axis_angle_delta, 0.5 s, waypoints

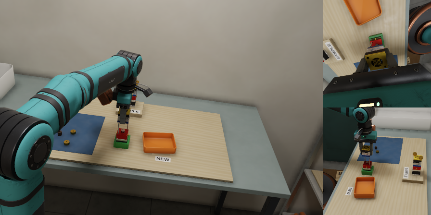R 619 -35 964, 0 0 -100, -98 -21 0, 42. Camera -322 -348 1652, 83 15 -53, 26 -96 13

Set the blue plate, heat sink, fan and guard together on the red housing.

position: 0.0 0.0 -1.1; gripper: 3.2
